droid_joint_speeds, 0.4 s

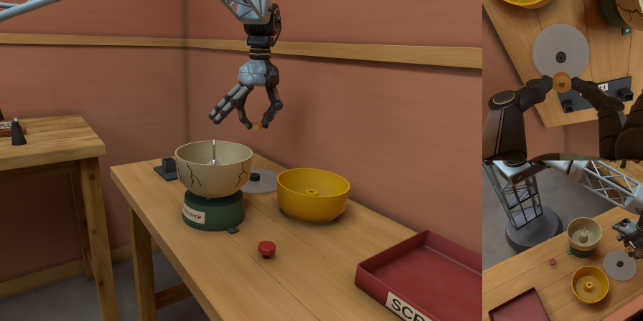R joints 15 62 46 59 -41 74 -128, 924 76 198, -1 0 -100, -89 46 1, 25, tips 0 -27 175, 30 126 156, 0 22 179, -30 126 156. Torso joints 511. Camera 225 -576 420, 66 67 -34, 72 -69 3

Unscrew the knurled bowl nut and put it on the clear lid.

[-0.04, 0.21, -0.11, 0.02, -0.06, -0.23, 0.04, 0.93, 0.000, 0.000, 0.000, 0.000, 0.000, 0.000, 0.000, 0.000, 0.000, 0.000, 0.000, 0.000, 0.000]
